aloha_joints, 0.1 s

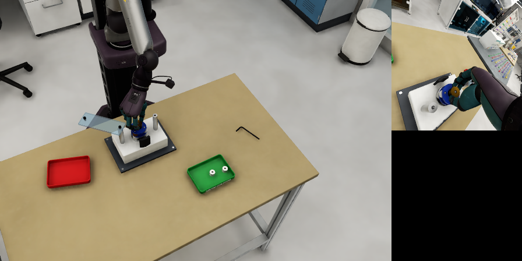R joints 7 18 5 114 -55 35 90, 511 -95 141, -1 0 -100, 64 -77 -1, 20, tips 17 28 124, 23 64 125, 6 64 125, -10 40 63, -21 39 57. Torso joints 672. Base. Camera 1347 -325 1255, -52 29 -80, 43 90 5
[0.129, 0.306, 0.088, 1.989, -0.957, 0.603, 1.573, 0.21, 0.017, 0.028, 0.124, 0.023, 0.064, 0.125, 0.006, 0.064, 0.125, -0.010, 0.040, 0.063, -0.021, 0.039, 0.057, 0.672, 0.000, 0.000, 0.000]

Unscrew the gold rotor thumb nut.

[0.266, 0.266, 0.140, 2.047, -0.916, 0.364, 1.228, 0.04, 0.018, 0.057, 0.112, 0.021, 0.050, 0.120, 0.006, 0.050, 0.119, -0.010, 0.040, 0.060, -0.021, 0.039, 0.055, 0.672, 0.000, 0.000, 0.000]
